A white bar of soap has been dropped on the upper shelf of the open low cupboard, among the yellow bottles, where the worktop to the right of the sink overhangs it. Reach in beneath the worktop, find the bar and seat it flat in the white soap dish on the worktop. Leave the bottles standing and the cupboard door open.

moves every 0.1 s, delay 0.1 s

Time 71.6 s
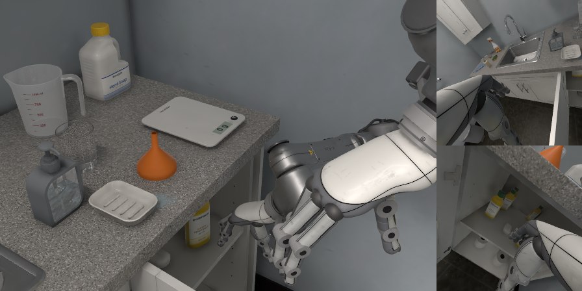C534 R517698440500600498416501555103t509490633i525612635m507613635r489613631e604653487 L533594340500600500597500522104t509510633i525388635m506387635r489387631e568547259

R501518499e499520500 L502519500e500521501
R501519499e499521500 L502520500e499522501
R501520499e500522499 L501521499e499523500
R501518500e499521500 L501518499e500521500
R501519500e499521500 L501519499e500522500
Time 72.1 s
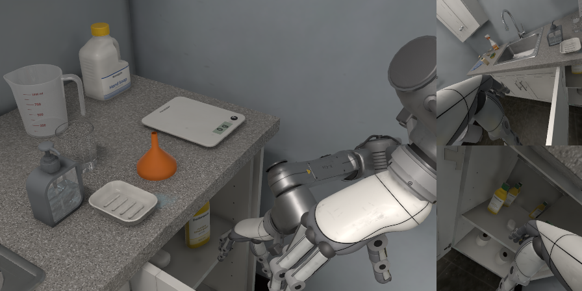C534 R517709440500600498416501555103t509490633i525612635m507613635r489613631e604665487 L533606340500600500598500522104t509510633i525388635m506387635r489387631e568558259

R501520500e499522500 L502520499e499523500
R501521499e499522499 L502521499e499523500
R500519499e499521499 L501520499e500521501
R500514499e498520500 L501515499e500519501
R501508500e498514501 L501508499e501514501
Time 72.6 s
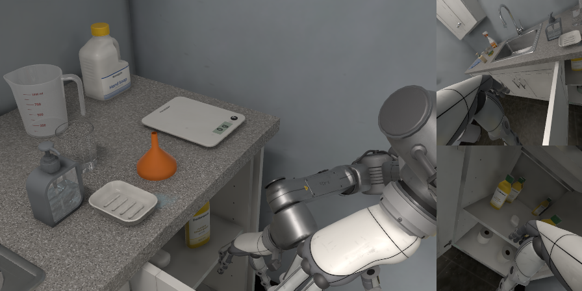C534 R517720440500600498416501555103t509490633i525612635m507613635r489613631e604676487 L533616340500600500598500522104t509510633i525388635m506387635r489387631e568569259

Re499506501
hold
hold
hold
hold
R495501504
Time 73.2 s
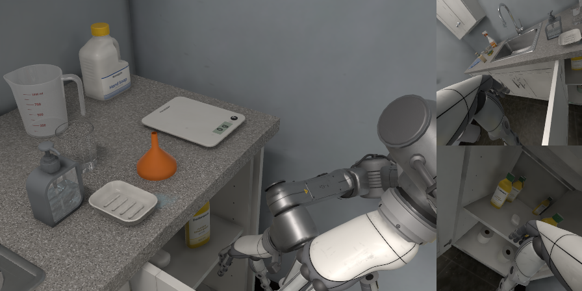C534 R517721440500600498416501555103t509490633i525612635m507613635r489613631e603679487 L533618340500600500598500522104t509510633i525388635m506387635r489387631e569572259

R487503509
R479506515501499501500
R473508519e493501498
R467510523501499502500
R464512525
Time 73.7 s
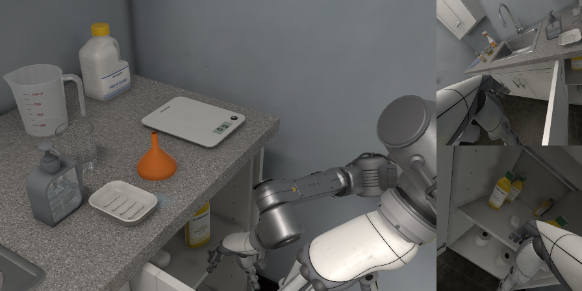C534 R509724446500600499416501554103t509490633i525612635m507613635r489613631e601678487 L533618340500600500598500522104t509510633i525388635m506387635r489387631e569572259

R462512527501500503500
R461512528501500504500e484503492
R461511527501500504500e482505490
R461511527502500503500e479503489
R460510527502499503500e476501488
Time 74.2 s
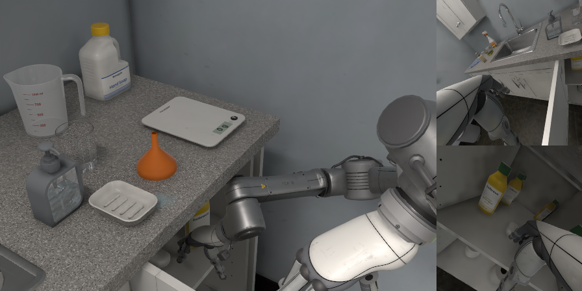C534 R488731460496600500415497553103t509490633i525612635m507613635r489613631e592679484 L533618340500600500598500522104t509510633i525388635m506387635r489387631e569572259

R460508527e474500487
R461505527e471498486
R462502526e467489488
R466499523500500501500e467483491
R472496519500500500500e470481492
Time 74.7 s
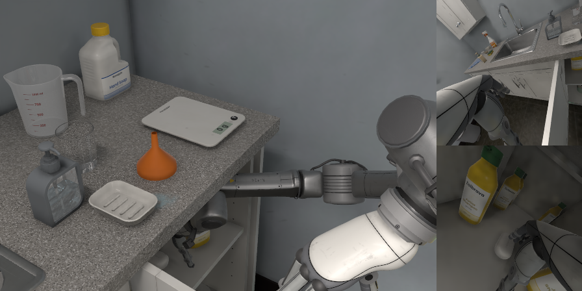C534 R467736475495600501415495552103t509490633i525612635m507613635r489613631e578677478 L533618340500600500598500522104t509510633i525388635m506387635r489387631e569572259

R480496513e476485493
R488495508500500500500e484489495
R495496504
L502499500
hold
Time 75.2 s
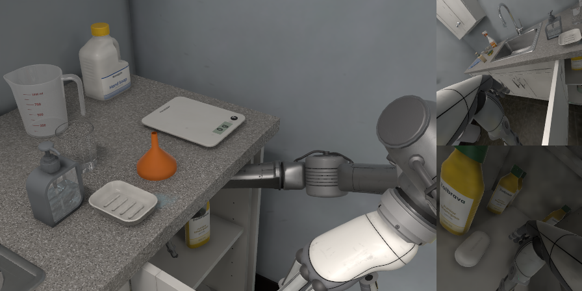C534 R458735481496600500415497552103t509490633i525612635m507613635r489613631e568669476 L533618340500600500598500522104t509510633i525388635m506387635r489387631e569572259

hold
R498501493499499502500
R495503486497499503500
R492503479495499504500
R489501474494499504500
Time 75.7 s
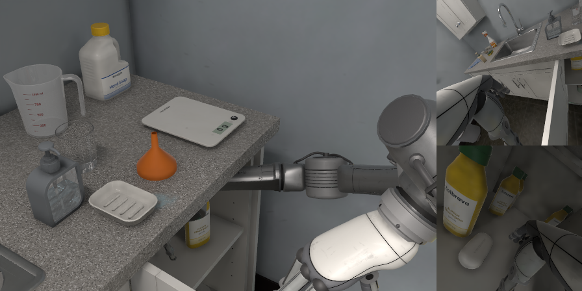C534 R456736479494600498414496551103t509490633i525612635m507613635r489613631e568671475 L533618340500600500598500522104t509510633i525388635m506387635r489387631e569572259

R487498473495498503500
R487495476496499502500
R490494482496499502500
R494496487
R498497494
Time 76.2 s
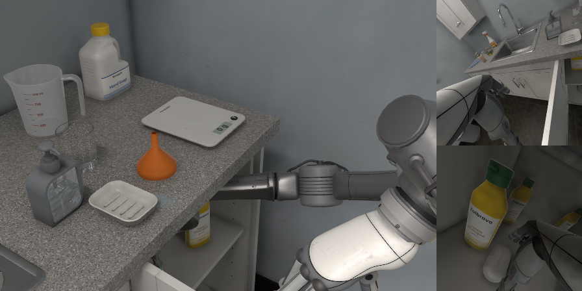C534 R450735466489599489414496550103t509490633i525612635m507613635r489613631e563672470 L533618340500600500598500522104t509510633i525388635m506387635r489387631e569572259

hold
hold
R500504499499500500500
R499509498
R499513498
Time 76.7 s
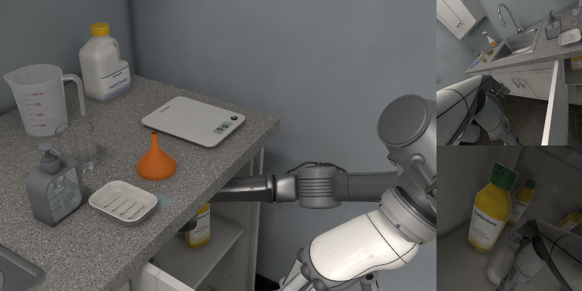C534 R449737465489599488413497550103t509490633i525612635m507613635r489613631e563673469 L533618340500600500598500522104t509510633i525388635m506387635r489387631e569572259

R500513499t500501500i500499500m500498500r500498500
R500511499t500502501i500498501m500499500r500496500
R500508499t500508502i500496501m500497500
Rt500503500i500498500m500499500r500499500
R501500499t500503500i500498500r500499500
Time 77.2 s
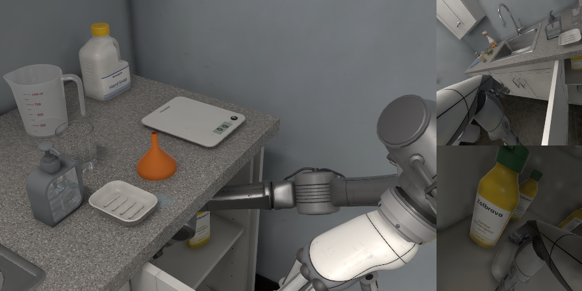C534 R448743464489599488413497550099t509494634i525609636m506611635r489610631e561675465 L533618340500600500598500522104t509510633i525388635m506387635r489387631e569572259

Rt500509501i500495501m500497500
Rt500500499i500498500r500497500
Rt500502500i500496500m500495500r500495500
Rt500500499m500495500r500495500
Rt501503500i500497500m500495500r500495500
